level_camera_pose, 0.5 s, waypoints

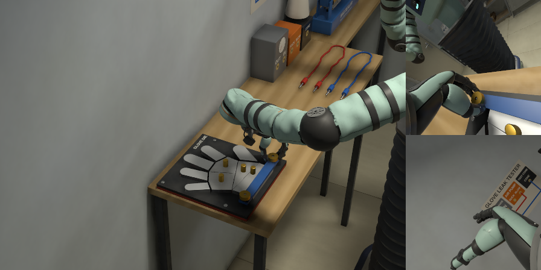R 294 614 1604, -90 -17 -41, -42 5 91, 81, tips 13 -10 103, 18 89 104, 3 89 105. L 165 1048 1290, 1 100 0, -94 1 -33, 23, tips 13 -21 105, 20 -57 106, 5 -56 106. Base. Camera 1096, -1 60 80, 100 2 0
R573654651410483459458505591081t500500500i500500500m500500500 L541762573501600500406501467023t500500500i500500500m500500500 B500500500

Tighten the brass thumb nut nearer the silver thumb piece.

L541762573500600500420500559004t503470488i498517494m499516493
